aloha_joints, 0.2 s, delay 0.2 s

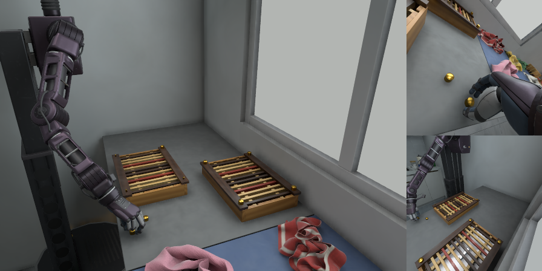R joints -30 32 47 52 76 -30 -40, 109 -617 18, 0 0 -100, 71 -71 0, 28, tips 13 19 105, 20 59 105, 5 60 105, -8 33 55, -18 33 50. Torso joints 850. Base. Camera -52 -1330 614, 47 80 -38, 86 -51 -1
[-0.522, 0.558, 0.815, 0.905, 1.324, -0.527, -0.702, 0.35, 0.013, 0.019, 0.105, 0.020, 0.059, 0.105, 0.005, 0.060, 0.105, -0.008, 0.033, 0.055, -0.018, 0.033, 0.050, 0.850, 0.000, 0.000, 0.000]

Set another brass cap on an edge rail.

[-0.512, 0.561, 0.813, 0.890, 1.330, -0.525, -0.715, 0.35, 0.013, 0.019, 0.105, 0.020, 0.059, 0.105, 0.005, 0.060, 0.105, -0.008, 0.033, 0.055, -0.018, 0.033, 0.050, 0.850, 0.000, 0.000, 0.000]
